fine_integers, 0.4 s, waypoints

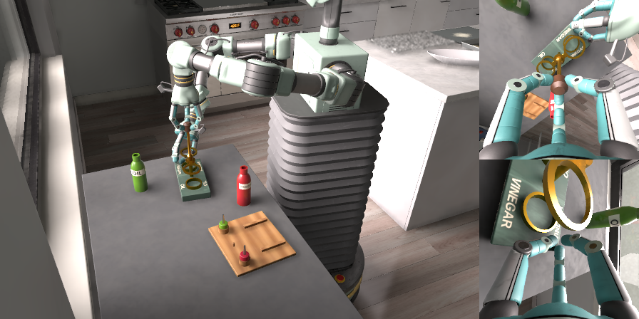R 591 51 42, 43 64 -63, 90 -22 39, 9, tips 0 -12 146, 11 6 147, -11 7 147. L 552 148 230, 0 0 -100, -13 -99 0, 21, tips 0 19 144, 16 -9 143, -16 -9 144. Base. Camera 623 1353 880, -17 -82 -55, -98 20 0
59063,5112,4171,-19512,-18301,-12340,858,0,-1191,14640,1090,586,14655,-1060,678,14703,55226,14780,23020,31317,-2010,70,2122,0,1886,14364,1609,-896,14346,-1613,-916,14357,0,0,0

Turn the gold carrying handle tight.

59171,4844,3459,-19651,-18345,-12228,1294,0,-1897,14855,1124,595,14670,-1050,677,14706,55383,14813,23099,26111,-17426,15,1343,0,1998,14369,1715,-903,14355,-1718,-939,14375,-2,-3,-2
